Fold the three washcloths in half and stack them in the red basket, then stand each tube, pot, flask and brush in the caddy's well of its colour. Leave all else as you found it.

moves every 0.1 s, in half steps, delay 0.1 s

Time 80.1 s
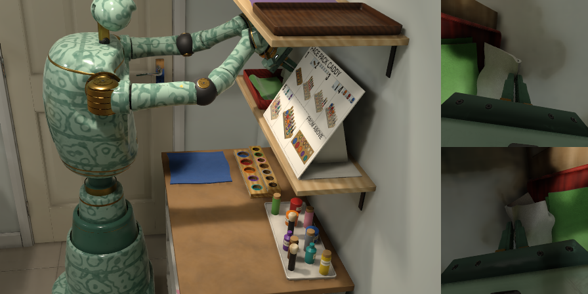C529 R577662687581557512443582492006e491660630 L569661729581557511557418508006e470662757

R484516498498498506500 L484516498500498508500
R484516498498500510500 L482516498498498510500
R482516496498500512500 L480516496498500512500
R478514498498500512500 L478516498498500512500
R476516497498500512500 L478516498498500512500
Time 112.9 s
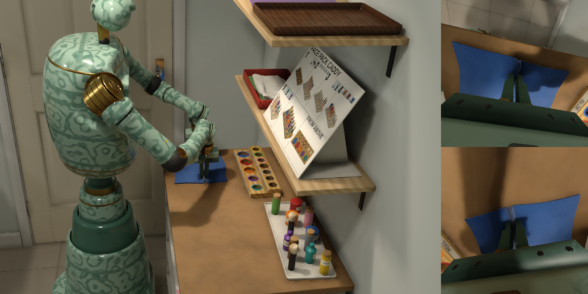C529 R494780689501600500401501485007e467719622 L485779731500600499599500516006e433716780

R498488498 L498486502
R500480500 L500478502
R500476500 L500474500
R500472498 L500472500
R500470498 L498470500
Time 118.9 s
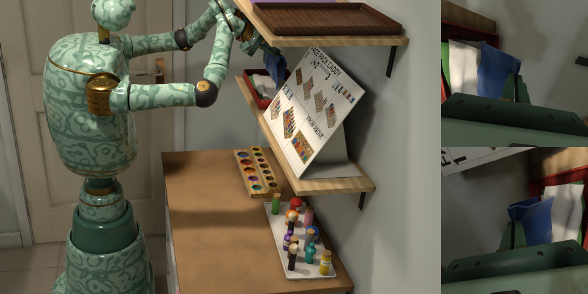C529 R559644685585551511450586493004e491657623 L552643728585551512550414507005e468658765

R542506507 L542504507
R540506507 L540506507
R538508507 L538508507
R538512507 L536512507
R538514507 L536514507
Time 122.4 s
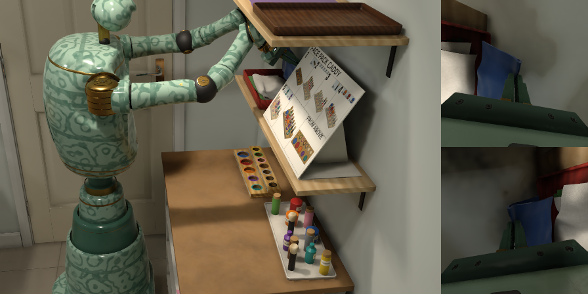C529 R577654688584553512448585493004e490658631 L569653731584553512552415507005e470659758

R494516500498500504500 L494518498498500504500
R494516500498500504500 L494518498498500506500
R492516500500500506500 L492516498500500506500
R488516498500500506500 L488514498500500506500
R486512498500500506500 L486514498500500506500
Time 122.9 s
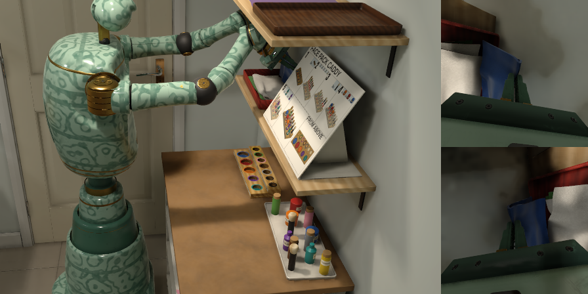C529 R575659688582557511444582492004e491660630 L567658730581557512556418508005e470661759

R484512498500500506500 L484514498498500506500
R484514498498500508500 L484514498498500508500
R484516498498500510500 L484514498498500510500
R482514498498500512500 L484516496500500512500
R480514498498500512500 L480516496500500512500
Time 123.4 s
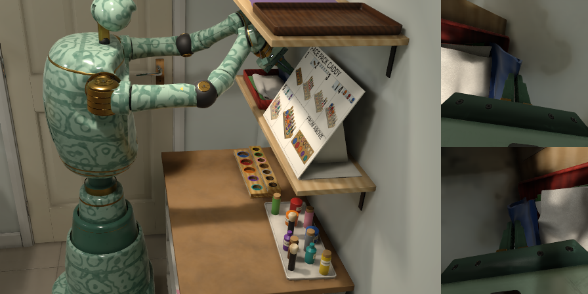C529 R571663687577563510438578492004e491661629 L563662730577563511562422509005e469663759

R478514498498498512500 L478514496498500512500
R478516496498500512500 L478514498498500514500
R478514496498500512500 L480514498498500514500
R486510498 L486508498
R494502498500500504500
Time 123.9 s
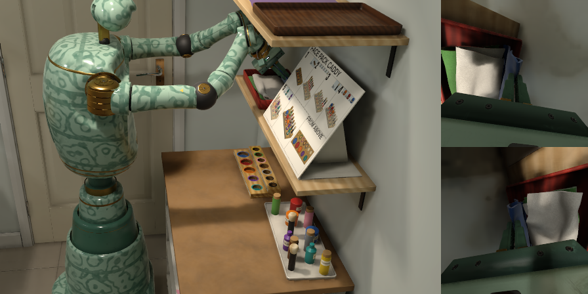C529 R567667686571570510431572490004e491663629 L559666729570570510570429510005e469663760

hold
hold
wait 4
R494496500500500504500 L492496498500500504500
R488492500500500508500 L488492498500500506500
R484492500500500508500 L486490498500500506500
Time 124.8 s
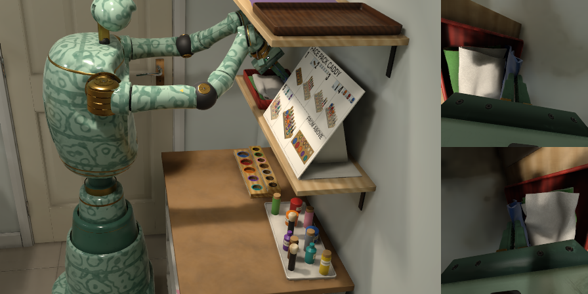C529 R566666686569571510429570490004e491662630 L558666729569572510571430510005e470663759

R484494498498500508500 L486494498500500506500
R486496498498500508500 L486496498498500508500
R486496498498500508500 L486498498498500508500
R484500498500500508500 L484500498500500508500
R484504498500500510500 L484502496500500510500
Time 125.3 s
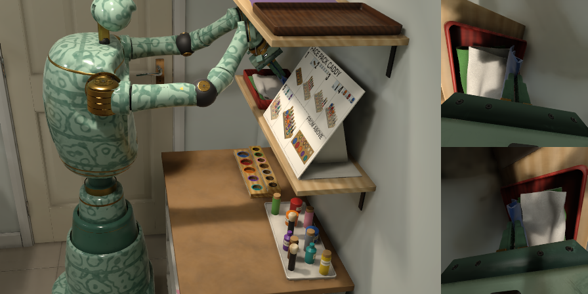C529 R562665686564576509425565489004e491660630 L555665728565576509575435511005e470661759

R484508496498500512500 L484506496498500512500
R484508498498500512500 L484508498498500512500
R484510498498500512500 L484510500498500510500
R484512498498500510500 L484512500500500510500
R484512498498500510500 L484512498500500512500
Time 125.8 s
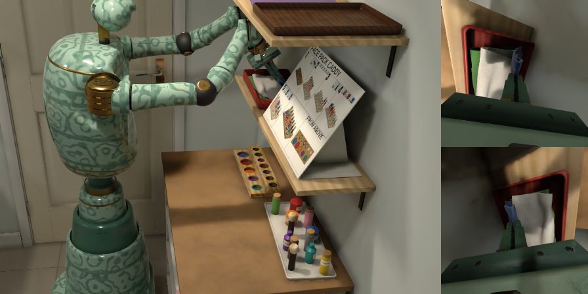C529 R558668685557582508419557489004e490660631 L551667728558581508581442511005e470661759

R486512498498500512500 L486512498498500512500
R486510498498500512500 L488512498498500512500
R486510500498500512500 L488512500498498512500
R488512500498500512500 L486510498498498512500
R488512498498500512500 L488510498500500512500
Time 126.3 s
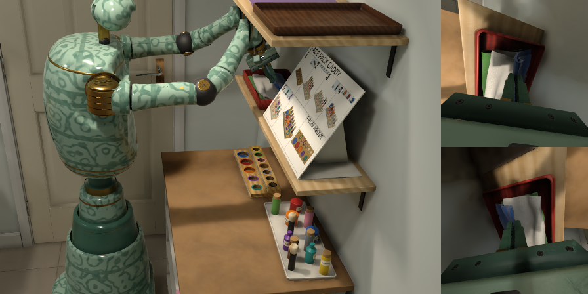C529 R555671685548587507414549488004e490660632 L548670727549587507586451512005e470660757

R488512498500500514500 L488512498500500512500
R490514498500500514500 L490514498498500512500
R490514498498500512500 L490514500498500512500
R492512500498500510500 L490512500498500512500
R494506500
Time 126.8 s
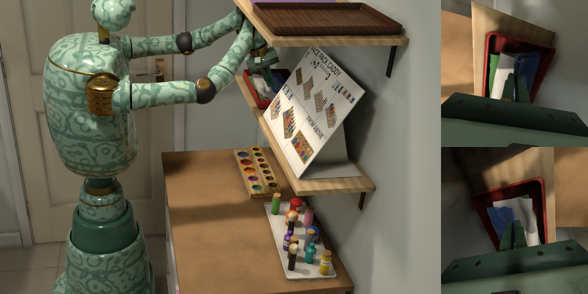C529 R553675685539592506409539487004e490659634 L545674727539592506591461513005e470659756

R496502500500500504500
hold
R498498500
hold
hold
R496500498500500498500 L496502498
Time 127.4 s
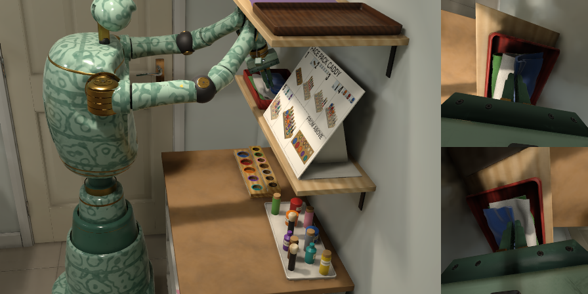C529 R552675685536593505408537487004e490659634 L545674727537593505592462513005e470659756

R492504496500500496500 L492506498500500498500
R492506496500500496500 L492508498
R492506496500500496500 L492506498500500498500
R492504496 L492504498500500498500
R492504496500500498500 L492506498500502498500
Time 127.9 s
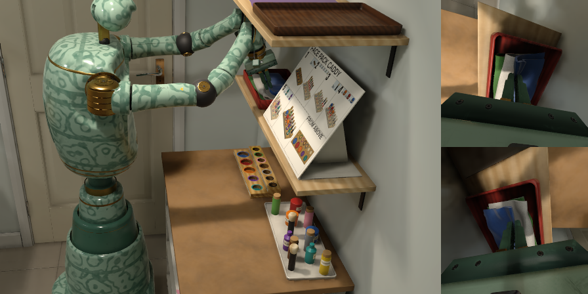C529 R551677684540592506409540487004e491662631 L543676726539592506591461513005e470662758

R494502498 L494504498
L496500498500500500500
L498498500
hold
R498498500500500498516 L498500500500500500515
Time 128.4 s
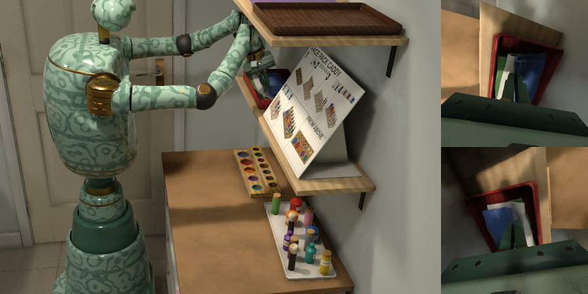C529 R550677684540591506409541488004e491663630 L542677726540592505591460513005e470662759

hold
hold
hold
L498498500
R494496500 L496494500500500498500
R490490500 L492490498
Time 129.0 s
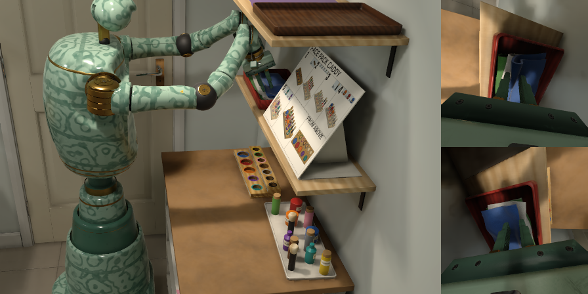C529 R550677684541591506410541488020e491663630 L542677726540592505591460513020e469662759

R488486498500500498500 L488486498500500498500
R488484498500500498503 L486484500500500498503
R486484498500498498500 L486482500500500498500
R484482498500498498503 L486482498500500498503
R484480498500500498500 L484478498500500496500
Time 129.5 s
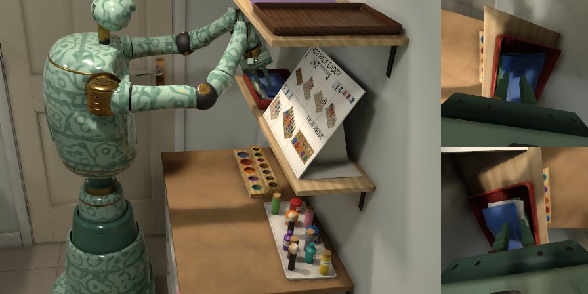C529 R547674683542590506411543487026e491662627 L539673726542591506590458513026e469661762

R484476498500500498505 L482476498500500496505
R482472498500500498500 L482472498
R482470496500500498504 L482470496500500498504
R480468496500500496500 L482466496
R480466496 L482468496500500498500
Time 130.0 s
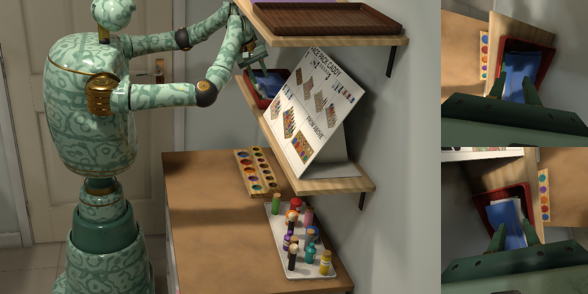C529 R543667683545589506412545487035e491657625 L535666725544589506589455512035e468656764

R486478498 L488478498
L494492500
R500500500
hold
R496498496500498500500 L494498500
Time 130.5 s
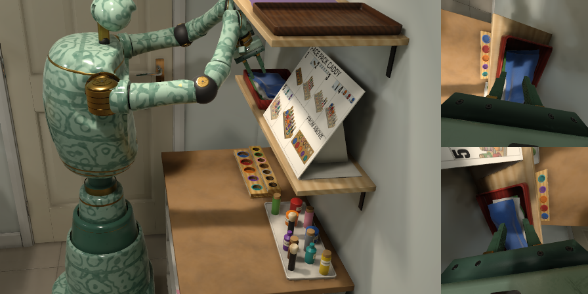C529 R541664682545589506412546487035e491655624 L533663725545589506588455512035e467654765

R474500481500488498500 L476498499
R455506465500478498500e502502428 L456500501500498500500
R445510455500472500500e498506414 L444504501
R445508451500470502500 L444508503500498502500
R451510451500470502500 L448512505500500504500
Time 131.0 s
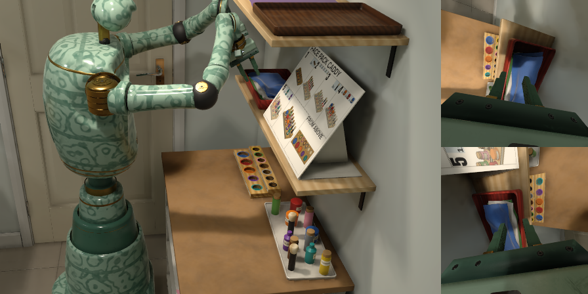C529 R532665675545588514416547473035e491657608 L524663725545589506588454513035e463652773

R459512451500470502500 L452512505500500504500
R469514449500470500500 L456512503500498504500
R479514448498470500500 L460514503500498504500
R491514444488472496500 L468514505
R501514444480476492500 L474516507500500504500e492510516
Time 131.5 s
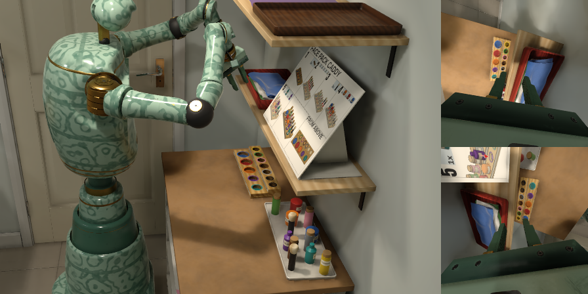C529 R524668662540588524426547451035e487665593 L513667726543590507589456514035e459650780

R505516442476476487500 L480518508
R505516440476476487500e481510456 L484520508500500504500
R505516436478478488500 L486522508
R505516436478478488500 L486524506500500504500
R505520434476478485500e473516453 L486528508
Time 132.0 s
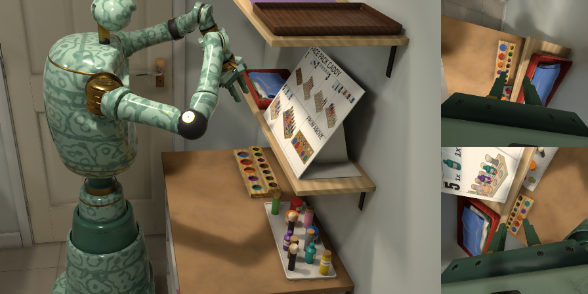C529 R525673646545588516444541428035e482669582 L508672728541591507590458514035e457654783

R507520434476478485500 L488532508500500504500
R507520432476478487500 L488536508
R507520430476478487500 L490536508500500504500
R508520428476478485500 L490540508
R510520428476478485500 L490542508498500504500
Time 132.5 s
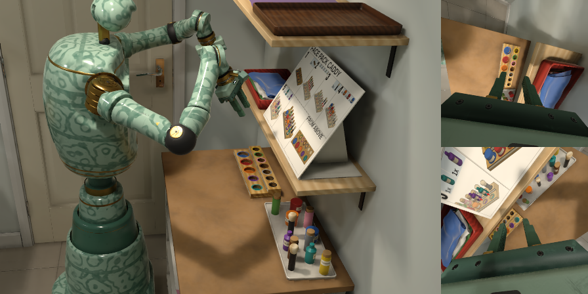C529 R527678628553584508466529411035e473677570 L505681730538592507591461514035e455660787

R510522424476478487500e459552471 L490546508
R510524424476478487500 L492548510500500504500e492542508
R510526422476478485500 L494550508e492544506
R510526420476478485500 L496552508500500502500e490544506
R510526418476478487500 L496552508500500502500e488544506
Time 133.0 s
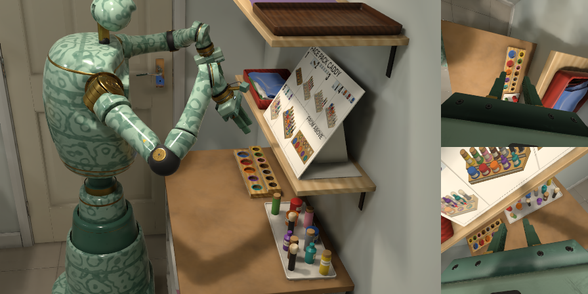C529 R530684608562578503489512401035e461692564 L504694733536593506592464514035e453671789

R510524424478480488500 L496550508500500504500e488542506
R507516450486488492500e466530493 L496532506
R502506482494496496500 L498512504
hold
hold
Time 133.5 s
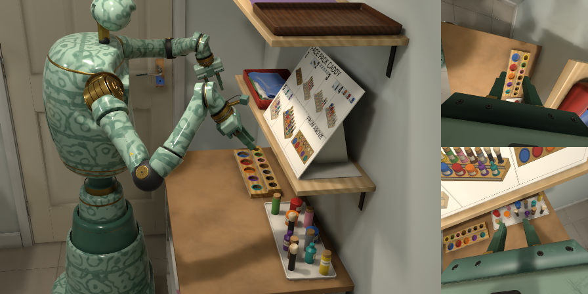C529 R531689595567574501502500400035e454699562 L503703734534594506593465515035e451676790

hold
hold
L498500498
L500504496498500500500
L500512494494502500500
L502522492492504500500
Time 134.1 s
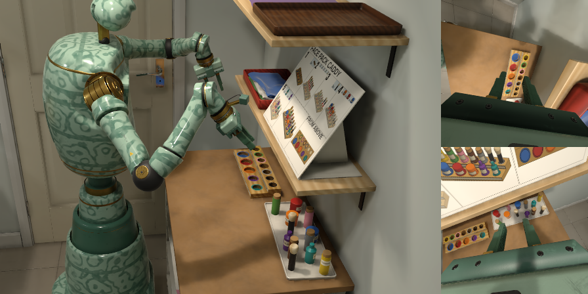C529 R531689596567574501502500400035e454699562 L503703734534594505593466515035e451678789

L502530490488504500500
L502540486486504500500
L504548486484504498500
L504554488482504496500e468574495
L504560492480504496500e460580493
